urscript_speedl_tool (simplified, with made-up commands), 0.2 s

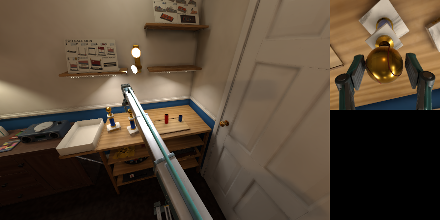R -332 536 900, 0 100 0, -100 0 6, 60. Camera 783, 0 50 86, 100 0 0

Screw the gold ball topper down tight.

speedl(in_tool([0.000, 0.000, -0.003, -0.01, 0.00, -2.06]), a=5)
rq_move(97)
